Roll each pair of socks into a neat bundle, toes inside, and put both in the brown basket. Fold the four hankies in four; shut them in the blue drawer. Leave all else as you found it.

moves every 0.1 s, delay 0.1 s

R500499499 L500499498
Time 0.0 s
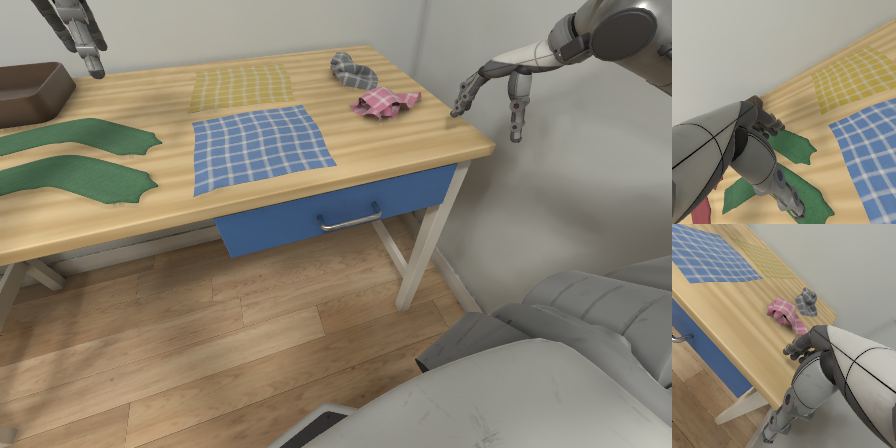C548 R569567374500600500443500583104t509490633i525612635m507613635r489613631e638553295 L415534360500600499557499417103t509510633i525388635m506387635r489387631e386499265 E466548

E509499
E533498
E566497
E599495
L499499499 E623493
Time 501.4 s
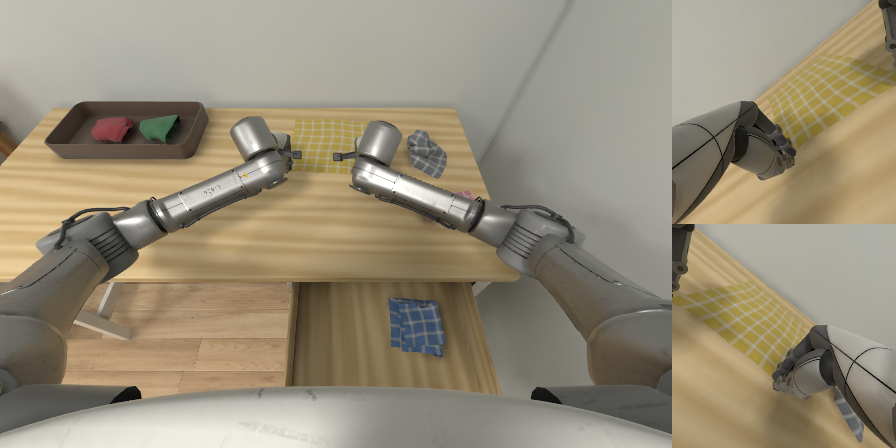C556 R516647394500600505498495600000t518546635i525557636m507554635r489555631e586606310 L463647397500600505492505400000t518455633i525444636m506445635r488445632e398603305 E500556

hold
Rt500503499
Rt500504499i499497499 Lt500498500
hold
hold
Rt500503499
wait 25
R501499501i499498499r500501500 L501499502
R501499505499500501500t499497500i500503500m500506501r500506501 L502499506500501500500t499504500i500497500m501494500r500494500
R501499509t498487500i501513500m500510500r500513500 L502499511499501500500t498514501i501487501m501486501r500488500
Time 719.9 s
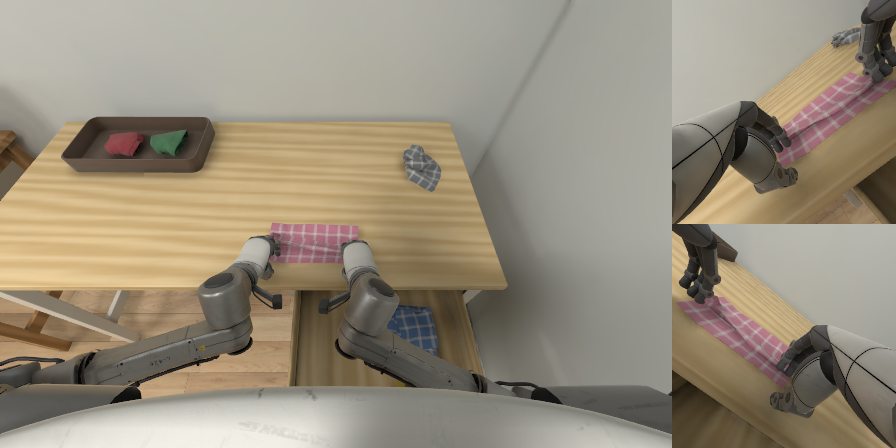C556 R507665328497597525491475596033t515526634i525575635m506575636r489576632e583642245 L458665331503597525488525404032t515474634i524425635m507425635r489424631e377621251 E500556

hold
L501499499
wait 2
R502494503498500499500t500501500i500499500m500499500r500499500 L501494502499500500500t500501500i500499500r500502500e498496509
R502488508497500499500 L501489507497500500500t500496500i500501500m500502500
R501484514495500500500 L502485514495500501500t500500501i500500501r500501500
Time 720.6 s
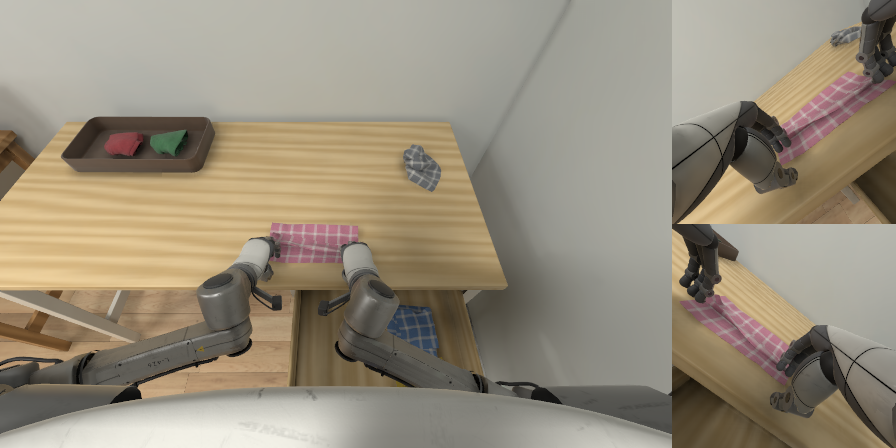C555 R507664329498597523491477597033t515526634i525575635m506575636r489575632e582642247 L459664331503597523488524404033t515474634i524425635m507425635r489425631e376619254 E500556

R502484519494500499500 L502483519494500501500t500499500i501500500m500501500
R502489524494500499500 L503488523493500501500t500493498i500504499m500503499
R502495527494501500500 L503495525494500501500t500499500i500501500m499500500
R502498528494501500500e493495530 L503499527495500501500t500501500e506492530
R502500528495500499500e494493530 L503499527495500501500m500499501
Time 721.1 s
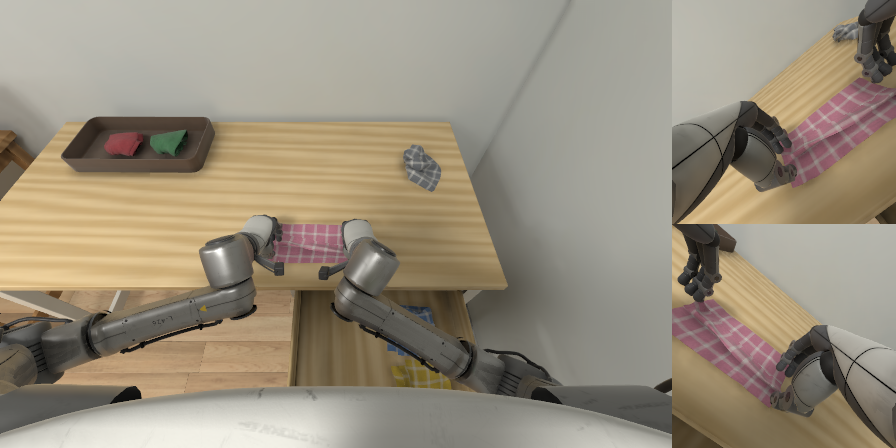C556 R508659340499599511492489599032t515527634i525574635m506574636r489575632e577640261 L459659343502599512488512401026t515469634i525427635m506427635r489426631e378616270 E500556

R501500528495500499500e493493528 L502500527494500501500
R501500528495501500500e492493527 L502500526494500501500
R501502528495501500500e492492526 L502501526495500500500
R501505526495500500500 L502505525495500500500
R501513519497500500500 L501513519
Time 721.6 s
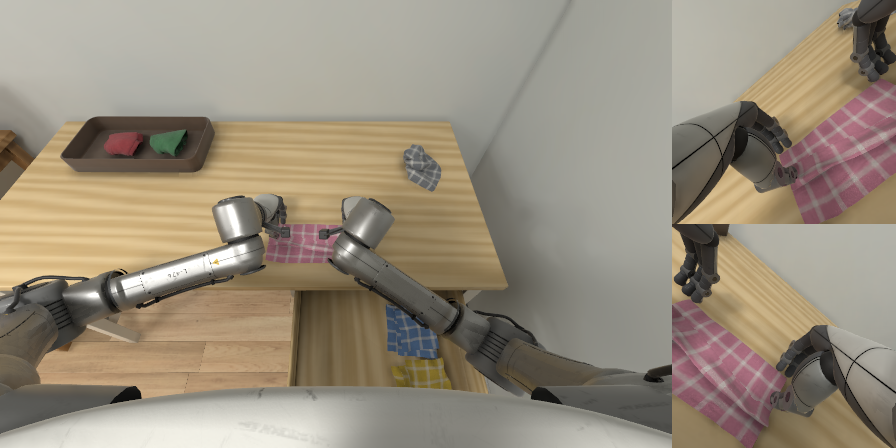C556 R508660356500600501492499600032t515527634i525574635m506574636r489575632e573636275 L460660357501600501488501401029t515472634i525426636m507427636r489426631e383612283 E500556

R501520511 L500520512499500501500
R501518505 L500519505
R501513502 L501514502
R501507500 L501507500
hold
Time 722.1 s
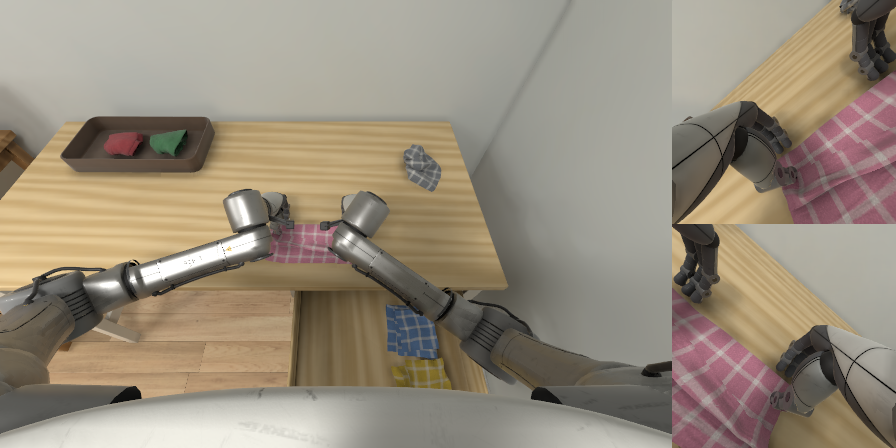C556 R508669361500600499492501600031t515527634i525574635m506574636r489575632e572636276 L460669362500600498488498401029t515472634i525426636m507427636r489426631e386614284 E500556

L500500499
hold
hold
R501500499
R501501499 L501501499
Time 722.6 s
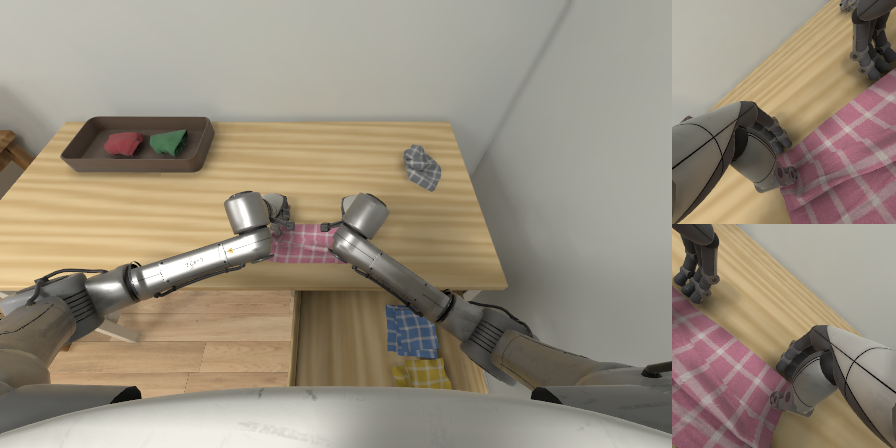C556 R508669361500600499492501600031t515527634i525574635m506574636r489575632e572636275 L460670362500600499488499401029t515472634i525426636m507427636r489426631e386615283 E500556

R501502499
R500502499
R500501499 L500500499
R501501499 L500501499
R501501499
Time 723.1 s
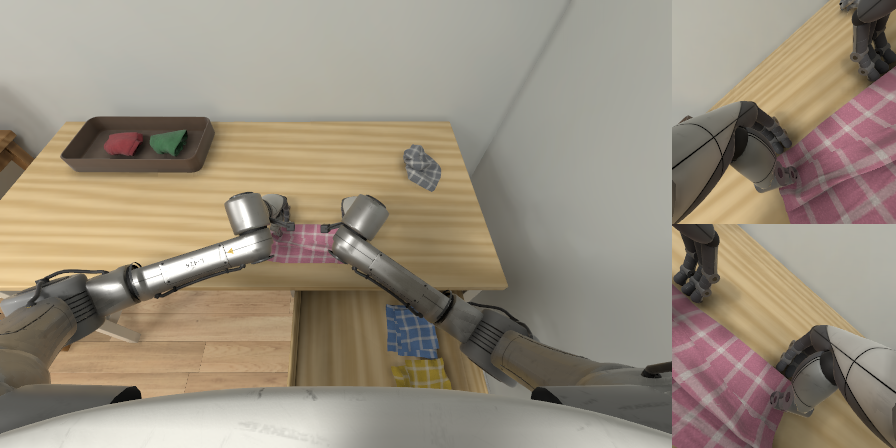C556 R508670361500600499492501600031t515527634i525574635m506574636r489575632e572636275 L460671362500600499488499401029t515472634i525426636m507427636r489426631e386615283 E500556

L501500499
L501501499
R501502499 L501501499
L501501499
Rm500501499 Lt500501501
Lm500499500
Rm500501500 Lm500499499
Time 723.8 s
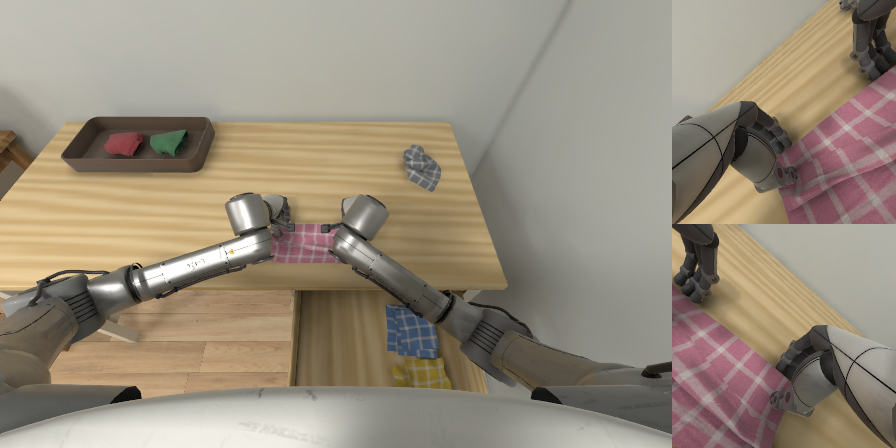C556 R508671361500600499492501600032t515527634i525574635m506575635r489575632e572636275 L460671363500600499488499401029t515472634i525426636m507426636r489426631e387615284 E500556

Rt500501500i500499500m500499500r500497500 Lt500499500i500502500m500503499r500502500
R500501498t501504500i500495500m500496500r500494500 L501501498t501495500i500505500m500505500r500505500
Rm500496500r500494500 L501501497i500505500r500505500
R500501497i500495500m500496500r500494500 L501501496t501495500i500506500m500504500r500505500
R500501496t501504500i500495500m500496500r500494500 Lt501495500i500506500m500505500r500505500
R500502496i500495500m500496500r500494500 L501502497t501496500i500506500m500505500r500505500
